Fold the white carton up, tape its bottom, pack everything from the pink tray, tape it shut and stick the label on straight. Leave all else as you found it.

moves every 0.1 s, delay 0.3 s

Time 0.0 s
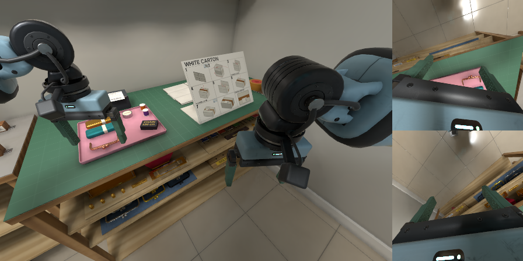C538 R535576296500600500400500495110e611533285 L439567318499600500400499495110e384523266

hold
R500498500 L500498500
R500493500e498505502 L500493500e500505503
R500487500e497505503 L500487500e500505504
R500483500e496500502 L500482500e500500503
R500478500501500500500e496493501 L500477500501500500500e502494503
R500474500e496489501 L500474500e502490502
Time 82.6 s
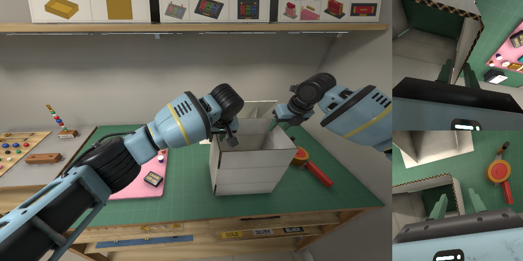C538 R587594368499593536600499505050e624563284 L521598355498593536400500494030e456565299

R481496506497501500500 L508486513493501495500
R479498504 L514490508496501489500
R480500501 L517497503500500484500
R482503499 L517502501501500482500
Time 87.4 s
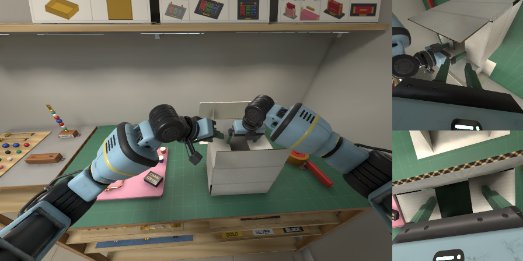C538 R553612369499594533600500505110e605573296 L520586342564561546424555535039e424590290

L500495479514505511511
L505500480513504511500
L511505479513504510512
L515508479514505510500
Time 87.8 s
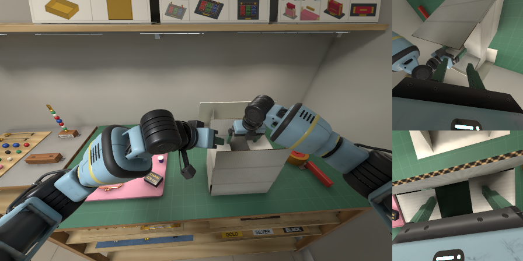C538 R553612369499594533600500505110e605573296 L517581333558560554420533550051e419587291

L518509479514505511513
L518510479513504511500
L518511478513504511513
L518511478514505511500e521495506
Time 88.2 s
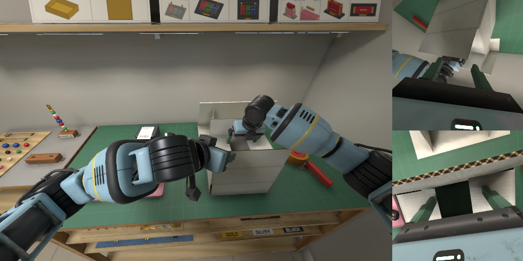C538 R553612369499594533600500505110e605573296 L522583324553557563420508560075e422585293

L519511480514505510509e523494505
L521514488511504509500e524497503
L522517496509503507500e522499501
L518516504505502504500
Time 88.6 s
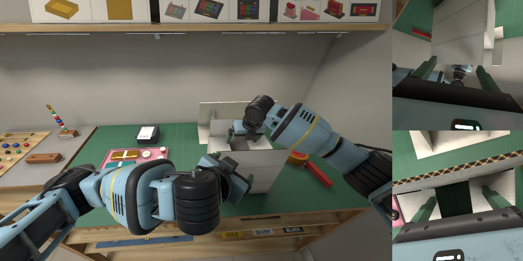C538 R553612369499594533600500505110e605573296 L530588314549551571425482564101e432583295

L512511508
L505506506
hold
hold
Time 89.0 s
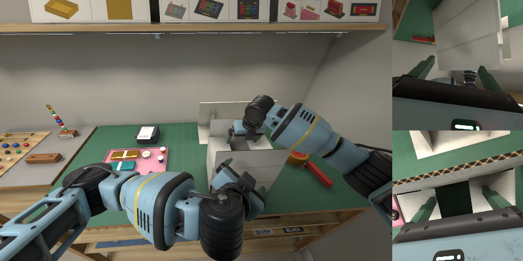C538 R553612369499594533600500505110e605573296 L538594313547547575430468564103e440583296

hold
L496500507
L493501514
L493501519
L494502522
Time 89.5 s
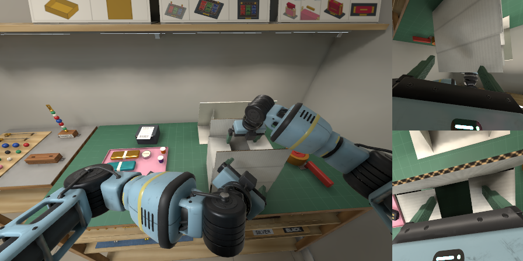C538 R553612369499594533600500505110e605573296 L539595314547547575430468564103e441584295

L496503522500501500500
L497504521e492495501
L498507522e494496501
L499510521
